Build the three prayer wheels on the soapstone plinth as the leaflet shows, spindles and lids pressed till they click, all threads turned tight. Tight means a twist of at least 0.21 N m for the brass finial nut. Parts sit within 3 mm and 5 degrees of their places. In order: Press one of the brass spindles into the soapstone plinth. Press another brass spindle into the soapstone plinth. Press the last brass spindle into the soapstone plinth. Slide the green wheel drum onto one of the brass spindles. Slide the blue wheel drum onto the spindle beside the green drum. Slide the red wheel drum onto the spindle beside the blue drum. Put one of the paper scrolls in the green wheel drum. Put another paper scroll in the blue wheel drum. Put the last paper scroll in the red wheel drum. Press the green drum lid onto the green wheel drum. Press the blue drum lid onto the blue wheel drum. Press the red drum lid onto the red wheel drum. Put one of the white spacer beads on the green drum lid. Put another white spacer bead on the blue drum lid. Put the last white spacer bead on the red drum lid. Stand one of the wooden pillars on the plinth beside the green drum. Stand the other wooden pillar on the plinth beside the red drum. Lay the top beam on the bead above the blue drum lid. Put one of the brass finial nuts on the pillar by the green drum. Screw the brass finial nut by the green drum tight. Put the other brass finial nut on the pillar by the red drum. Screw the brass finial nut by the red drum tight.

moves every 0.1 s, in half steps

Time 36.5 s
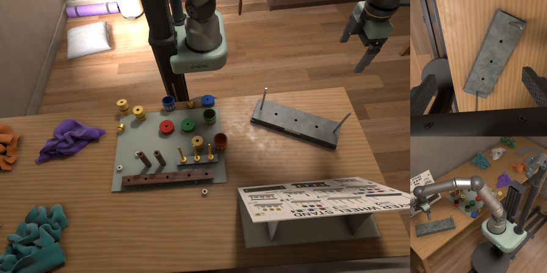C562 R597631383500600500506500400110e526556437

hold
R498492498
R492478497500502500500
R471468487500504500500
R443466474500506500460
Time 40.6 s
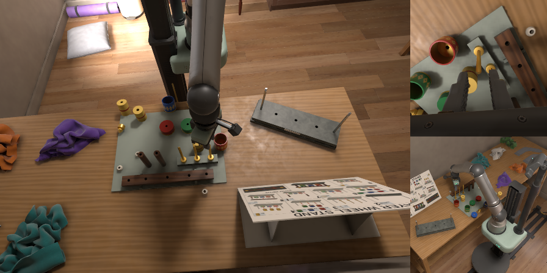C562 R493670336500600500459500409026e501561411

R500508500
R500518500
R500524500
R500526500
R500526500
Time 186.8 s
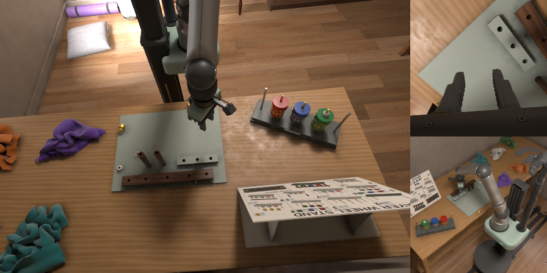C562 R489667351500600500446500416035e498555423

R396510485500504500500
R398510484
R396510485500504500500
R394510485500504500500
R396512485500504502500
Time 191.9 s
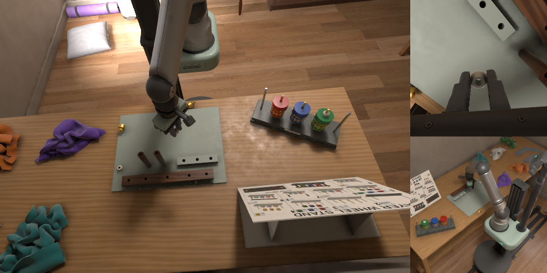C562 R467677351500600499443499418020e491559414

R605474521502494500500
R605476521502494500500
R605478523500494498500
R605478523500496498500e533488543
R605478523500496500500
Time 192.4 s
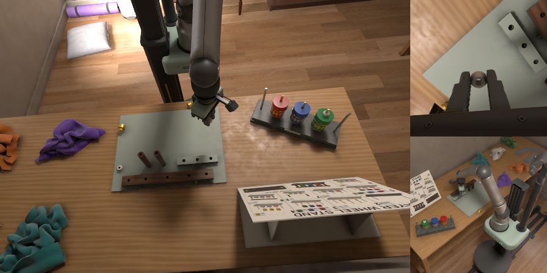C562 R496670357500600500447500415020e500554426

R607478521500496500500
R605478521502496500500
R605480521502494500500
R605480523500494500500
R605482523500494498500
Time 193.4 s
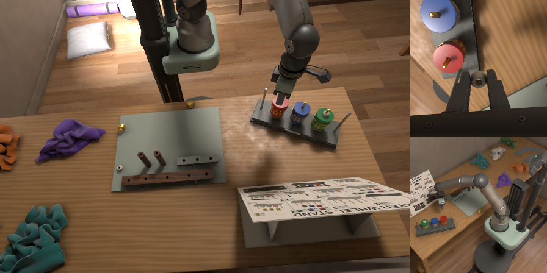C562 R555661368499600500457500410020e517556437

R605500521500498498500
R599512520500498498500
R588526519
R556532512500498500500
R521530506
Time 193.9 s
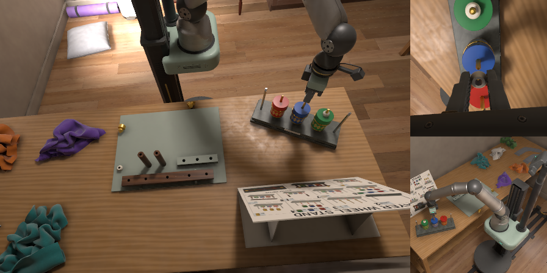C562 R576666372499600500459500409020e529563436

R504518502
hold
hold
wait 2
R498508498
R498518498
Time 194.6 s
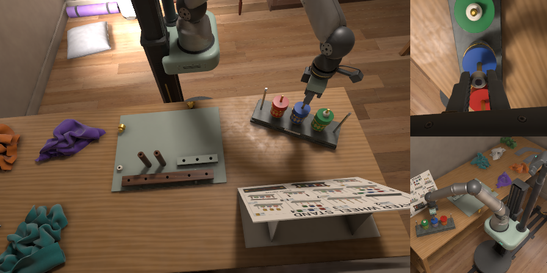C562 R576668372500600500459500409020e530564436

R498522498
R500520500
R500522500
R500524500
R500526500500498498500
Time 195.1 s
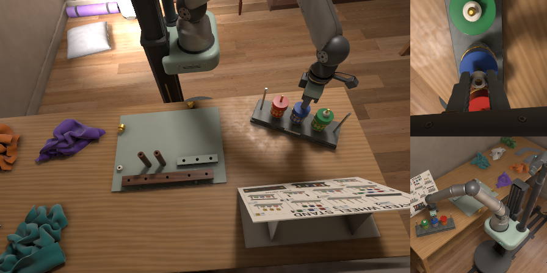C562 R576674372500600500459500409020e532566434

R500528500
R500522500500500500500
R500514500
R500506500
hold
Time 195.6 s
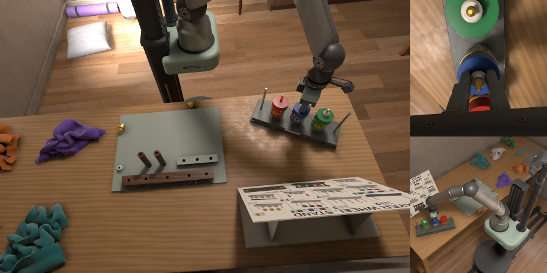C562 R576679372500600500459500409020e534567432

R500502500
hold
R500502500500500500512
hold
R500502500
hold
R500498500
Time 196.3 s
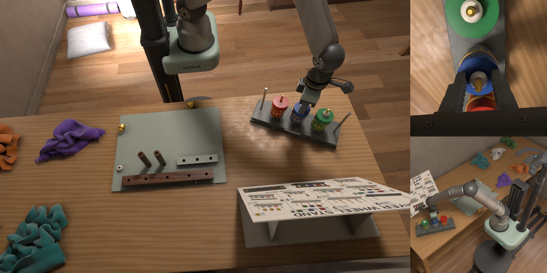C562 R576680372500600500459500409032e534568432

R500484500
R498466500
R483442496
R467426489
R438432482
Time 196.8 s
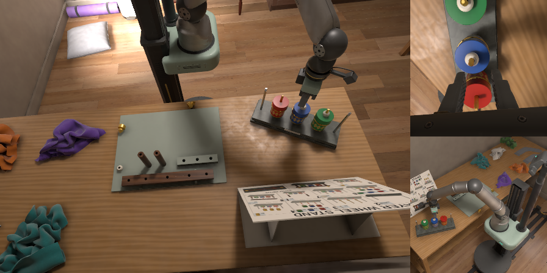C562 R571666371501600500459500409032e528562435

R413454475500500500503
R398476470e454474503
R396492470
R395504473
R392510471
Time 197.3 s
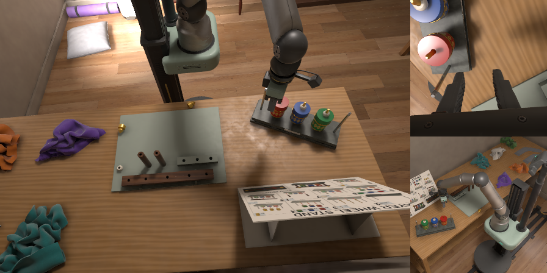C562 R542662364501600500459500409035e515555435

R394512471500500502500
R396512468
R394514471
R394514471
R394514471
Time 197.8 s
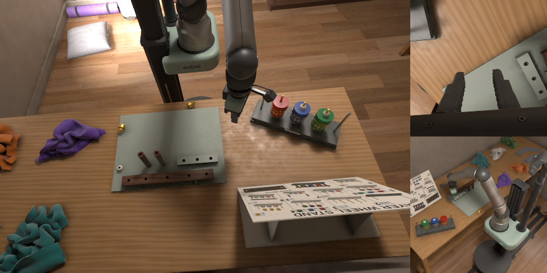C562 R513666356500600500459500409035e506554430

R394514471
R394514471
R394514469
R396512468
R394512471
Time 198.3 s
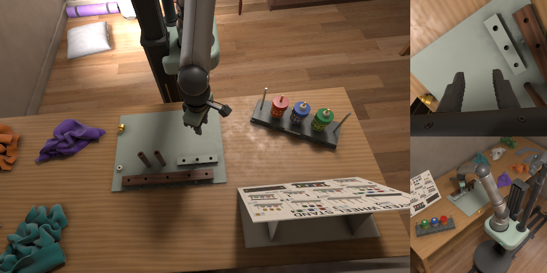C562 R484669348500600500459500409035e498556421

R394514471
R394514471
R394514471
R394514471
R396514470
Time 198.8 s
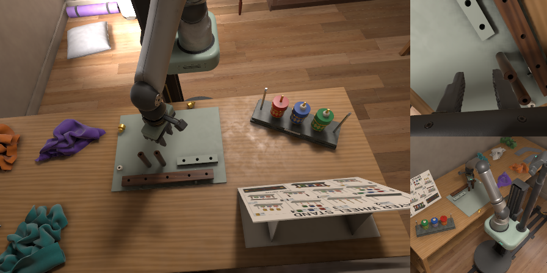C562 R455673341500600500459500409035e487562409

R396514470
R394514471e457536454
R394516471
R396522470
R398530470
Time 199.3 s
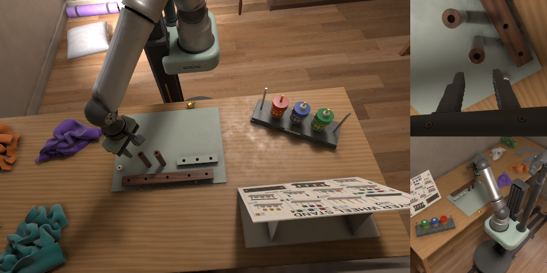C562 R426678333500600500459500409035e474572397

R405544472
R413558477
R432572481
R456580486
R479566492
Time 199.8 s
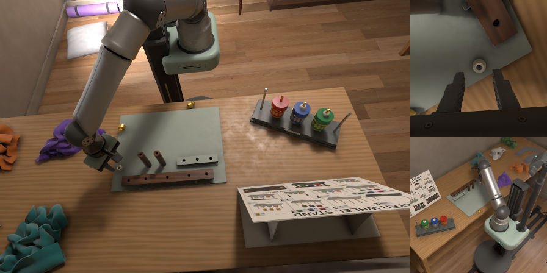C562 R407696329501600500459501409035e459588386

R494542497
R500520500
hold
hold
hold
R500506500
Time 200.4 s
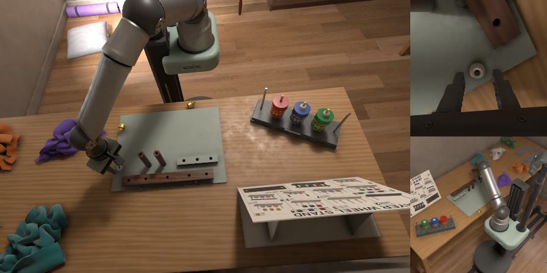C562 R407700328500600500459500409035e457591385

R502514502
R502520502
R502522500
R502520500
R500514500
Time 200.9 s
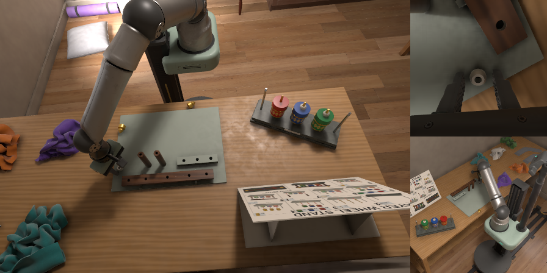C562 R408705329500600500459500409035e457594384

R500508500
hold
hold
R500500500500500500474
hold
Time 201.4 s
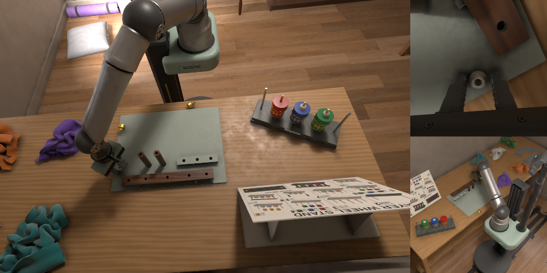C562 R408706329500600500459500409020e457594383

hold
hold
hold
hold
R500484500
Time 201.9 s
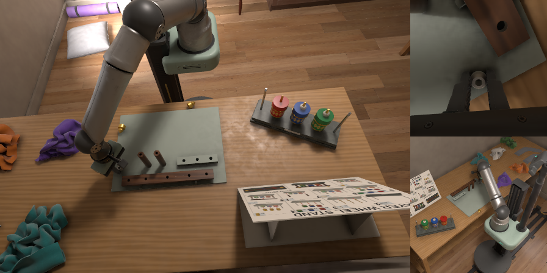C562 R408706329500600500459500409019e457594383

R502466502
R511440505
R521418508e533450523
R540410514e543440532
R556416520
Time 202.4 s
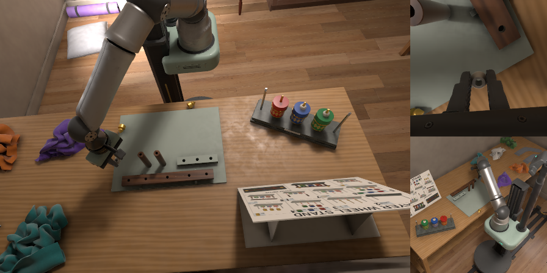C562 R413689330500600499459499409019e463583389

R569428527
R581438530
R590448531
R592456533
R596464534
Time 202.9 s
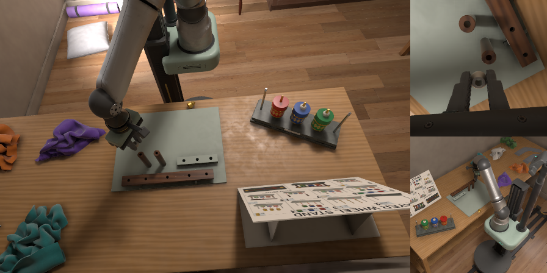C562 R435672338500600499459499409019e478566403

R598468536
R598472536
R598478536
R598482536
R600484536
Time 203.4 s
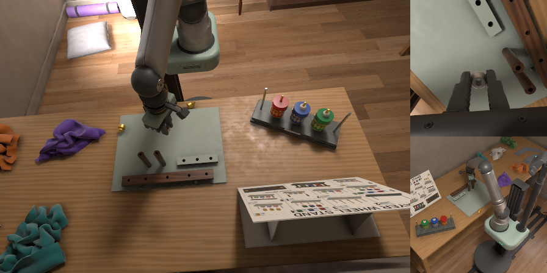C562 R462665347500600499459499409019e489556418

R600486536
R602486536
R600488538
R600488538
R600488536
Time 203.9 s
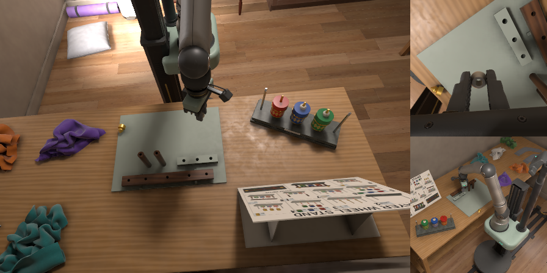C562 R490662357500600499459499409019e495551431

R602490536
R602492536
R602492536
R600492538
R600494538
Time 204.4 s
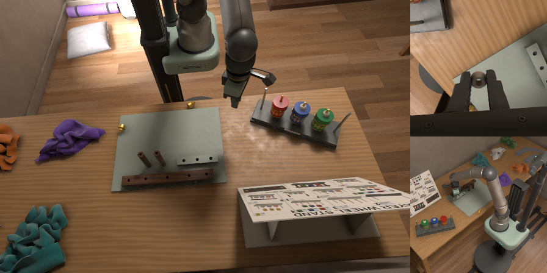C562 R519659366500600500459499409019e500549439

R600498536
R600500536
R602504538
R600510538e545512507
R594522533
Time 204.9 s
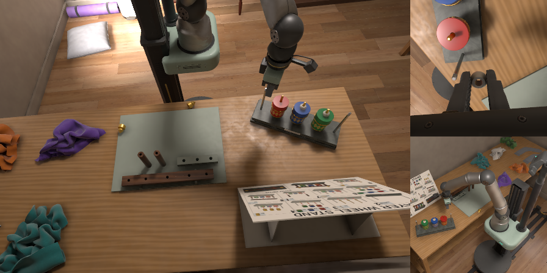C562 R547660376500600500459500409019e509551442

R579532528
R548536517
R519532508
R504518502
hold
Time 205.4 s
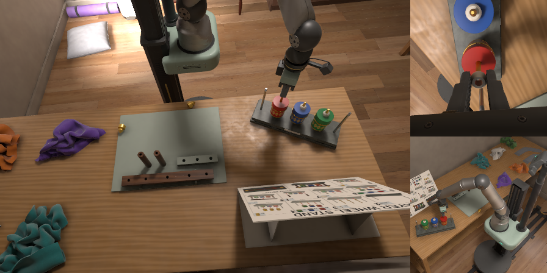C562 R558668380500600500459500409019e518555440

hold
R500508500
R500518500
R500520500
R498520500
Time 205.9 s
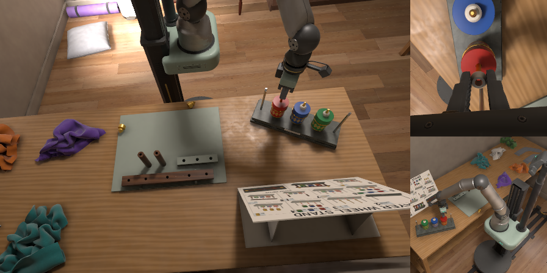C562 R558671380500600500459500409019e519556439

R500522500
R500524500
R500526500
R500526500
R500522500
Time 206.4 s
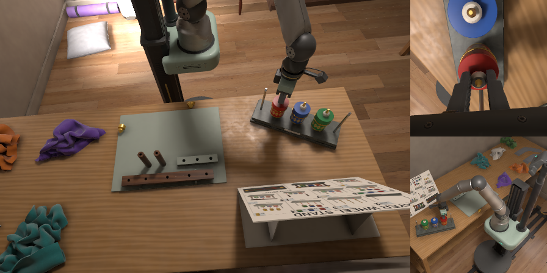C562 R558677380500600500459500409019e522558437

R500516500
R500508500
hold
R500502500
hold
R500502500500500500513
hold
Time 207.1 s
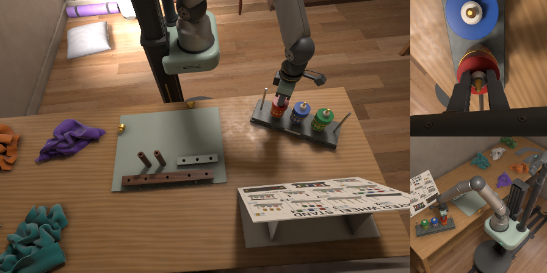C562 R558679380500600500459500409024e523559436

hold
hold
R500498500
R500486500
R498470500
R489446495
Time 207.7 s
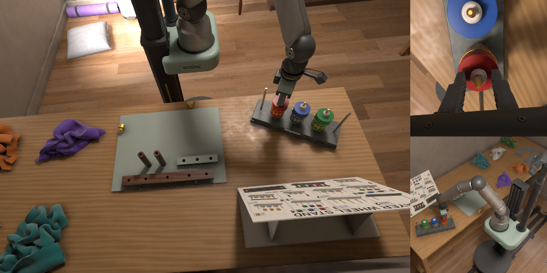C562 R558676380500600500459500409032e521557437

R479426490
R458424480
R437434470
R420452462
R409468459500500500504
